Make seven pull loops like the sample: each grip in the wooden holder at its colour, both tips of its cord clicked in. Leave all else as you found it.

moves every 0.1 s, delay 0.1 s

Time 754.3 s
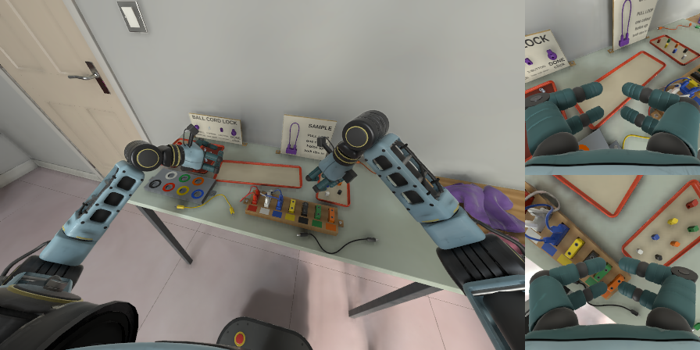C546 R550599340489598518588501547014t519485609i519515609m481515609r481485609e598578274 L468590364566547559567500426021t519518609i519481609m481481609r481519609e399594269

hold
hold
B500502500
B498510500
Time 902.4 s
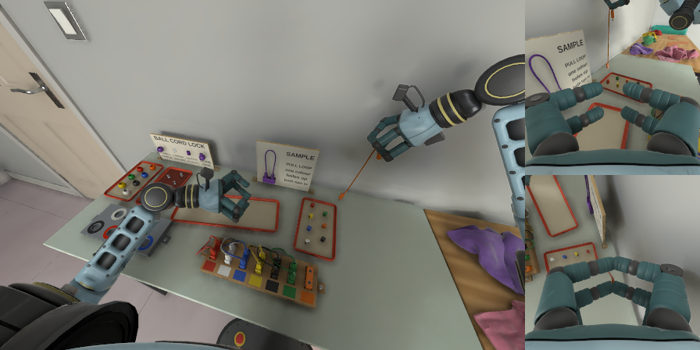C546 R569566342456580539555489583000t519497610i519506611m481505610r481495610e609572264 L493594323597517518518500402021t519519609i519481609m481481609r481519609e403610252

R485467497503507506500
R479471495503507506500
R473475494503507506500
R466479493503507505500
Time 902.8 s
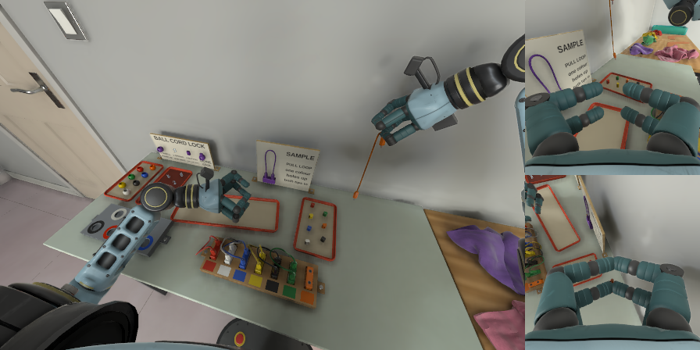C546 R565555342454576546562490578000t519497610i519506611m481505610r481495610e608568267 L493594323597517518518500402021t519519609i519481609m481481609r481519609e403610252

R459483492502507506500
R453487491502507506500 L504502501500500499500
R448491489502506506500 L512503504501501497500
R447495489503506506500 L524505510501502495500
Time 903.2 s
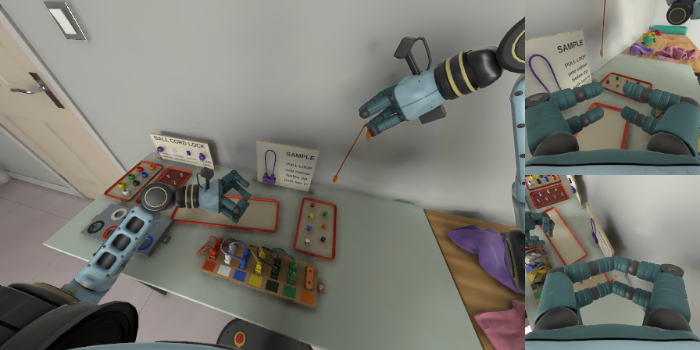C546 R555549340454573551568492573000t519497610i519506611m481505610r481495610e605567270 L493594323597517518518500402021t519519609i519481609m481481609r481519609e403610252

R449497489503506506500 L536508515501504492500
R453499490502506507500 L544509517501504491500
R458499491502506507500 L546508516501503491500
R464500492502506507500 L543505512501502494500
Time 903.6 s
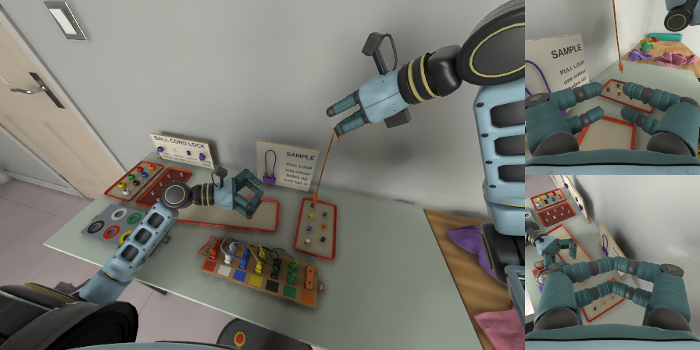C546 R536546337454568557574495567000t519497610i519506611m481505610r481495610e600568274 L503596328599509514514500401021t519519609i519481609m481481609r481519609e411614258

R471500493503506507500 L537503508
R477500494502505506500 L532502505
R483500496 L528501503501500499500
R489500497 L524501502
